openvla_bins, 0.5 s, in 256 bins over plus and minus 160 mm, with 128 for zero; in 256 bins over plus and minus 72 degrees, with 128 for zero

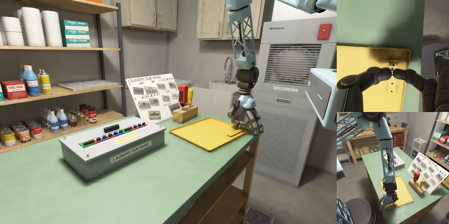R 393 74 1044, -1 95 31, 65 24 -72, 1, tips 0 -15 158, 30 101 174, 0 10 160, -30 100 173. Camera 424, 1 -95 -31

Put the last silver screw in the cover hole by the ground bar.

50 116 119 128 114 124 0 128 128 128 128 128 128 128 128 128 128 128 128
